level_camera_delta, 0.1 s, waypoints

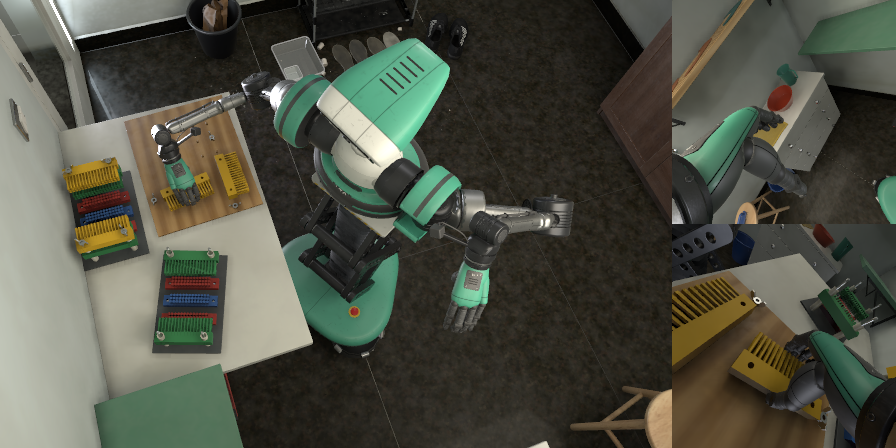R -356 1736 891, 0 100 0, 50 0 -86, 65, tips 16 7 125, 20 87 125, 3 87 125, -13 87 122, -27 87 110. L 356 1284 392, -1 100 -1, 19 1 98, 96, tips 15 12 123, 21 -106 124, 4 -106 125, -13 -107 122, -28 -104 102. Base. Camera 1766, 6 91 41, 100 -7 0

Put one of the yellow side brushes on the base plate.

R501472497499499500484t504556482i500466494m501480497r501491499l500500500 L500501500 B500500500
